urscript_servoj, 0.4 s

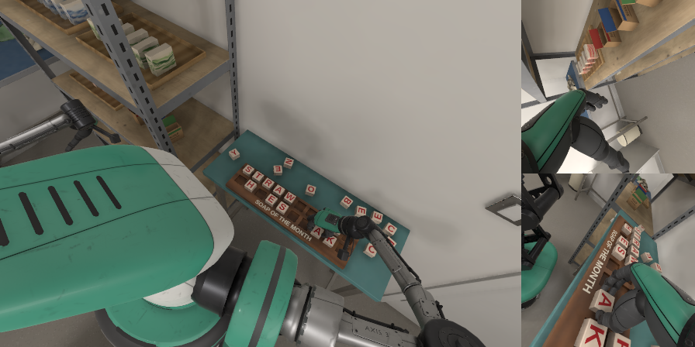R joints 19 102 -46 118 131 -40 -80, 324 -325 41, 2 0 -100, 30 95 1, 31, tips 15 22 124, 24 67 126, 6 68 125, -10 42 56, -22 42 51. L joints 72 116 -68 135 54 -89 23, 266 546 220, -43 57 -70, -90 -35 27, 96, tips 15 12 123, 21 -106 124, 4 -106 125, -13 -107 122, -28 -104 102. Torso joints 307. Base. Camera -17 -186 879, 50 14 -85, 35 -94 5
servoj([0.3288, 1.7809, -0.8021, 2.0673, 2.2787, -0.6977, -1.3998]) # right
rq_move(172) # right
set_thumb([0.015, 0.022, 0.124]) # right
set_index([0.024, 0.067, 0.126]) # right
set_middle([0.006, 0.068, 0.125]) # right
set_ring([-0.010, 0.042, 0.056]) # right
set_little([-0.022, 0.042, 0.051]) # right
servoj([1.2504, 2.0208, -1.1784, 2.3521, 0.9495, -1.5603, 0.4072]) # left
rq_move(0) # left
set_thumb([0.015, 0.012, 0.123]) # left
set_index([0.021, -0.106, 0.124]) # left
set_middle([0.004, -0.106, 0.125]) # left
set_ring([-0.013, -0.107, 0.122]) # left
set_little([-0.028, -0.104, 0.102]) # left
set_torso([0.307])
set_base([0.000, 0.000, 0.0000])

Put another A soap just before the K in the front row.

servoj([0.3264, 1.7760, -0.8016, 2.0648, 2.2730, -0.6957, -1.3983]) # right
rq_move(166) # right
set_thumb([0.015, 0.021, 0.124]) # right
set_index([0.024, 0.070, 0.126]) # right
set_middle([0.006, 0.069, 0.125]) # right
set_ring([-0.010, 0.041, 0.056]) # right
set_little([-0.021, 0.041, 0.051]) # right
set_base([0.000, 0.000, 0.0001])
